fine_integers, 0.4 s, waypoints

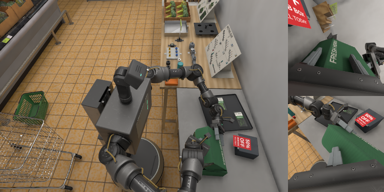R 468 -7 1042, 26 66 -71, 93 -37 0, 0. L 590 58 961, 15 -99 -5, -51 -12 85, 88. Base. Camera 319 -452 1961, -22 57 -79, 96 29 -5
46759,-674,104184,-21179,-14417,-8747,0,59047,5846,96053,16160,-3285,5384,8836,0,0,0

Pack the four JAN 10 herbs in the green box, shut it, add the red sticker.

47116,-547,101313,-21176,-14405,-8767,0,58597,5748,95734,16149,-4157,6186,8533,2,0,0
